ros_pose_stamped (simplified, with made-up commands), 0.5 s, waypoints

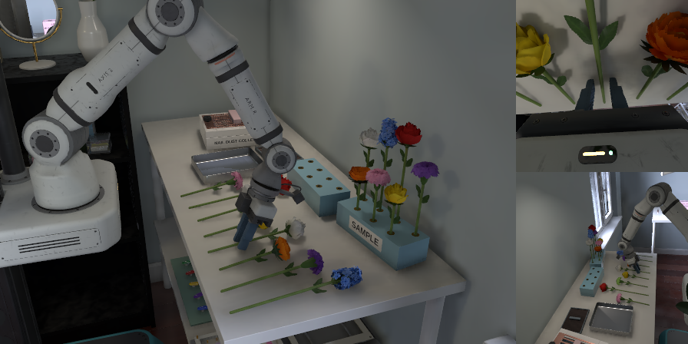R 437 -186 17, -41 -2 -91, 5 -100 0, 24. Camera 207 -1132 660, 25 87 -43, 96 -28 -1
pose: {position: {x: 0.4368, y: -0.1856, z: 0.0167}, orientation: {x: 0.977, y: 0.023, z: -0.210, w: 0.007}}
gripper: {position: 0.0239}

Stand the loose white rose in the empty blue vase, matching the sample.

pose: {position: {x: 0.4367, y: -0.1855, z: 0.0162}, orientation: {x: 0.978, y: 0.023, z: -0.209, w: 0.007}}
gripper: {position: 0.0000}
